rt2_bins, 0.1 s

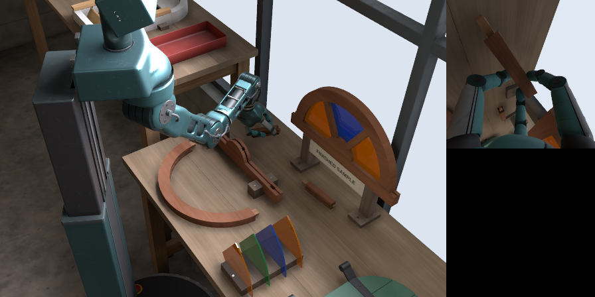R 464 412 84, 60 8 -80, 80 3 60, 32, tips 0 -26 152, 18 10 154, -23 13 153. Base. Camera 165 -1033 1329, 7 74 -67, 100 -10 -1

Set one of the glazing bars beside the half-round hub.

0 126 131 132 122 117 139 224 128 128 128 128 128 128 128 128 128 128 128 128
